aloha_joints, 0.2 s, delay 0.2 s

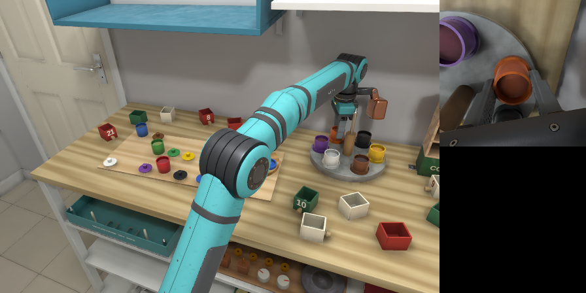R joints 38 31 61 0 88 54, 775 -549 62, 0 0 -100, 100 -2 0, 44. Camera -154 -244 641, 82 10 -57, 8 -100 -6
[0.656, 0.546, 1.058, 0.001, 1.532, 0.940, 0.40]

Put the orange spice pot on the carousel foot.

[0.655, 0.546, 1.064, 0.001, 1.527, 0.944, 0.31]
